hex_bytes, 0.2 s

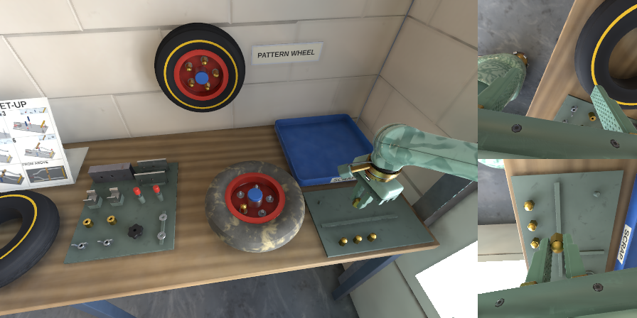R 319 528 340, 1 100 1, -32 -1 95, 16. L -590 474 119, 0 100 -1, -32 1 95, 96. Base. Head -9 47. Camera 674, 0 73 68, 100 0 0

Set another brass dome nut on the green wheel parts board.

5AC65D8547FF800C8EE6E800800800800800800209800800800800800
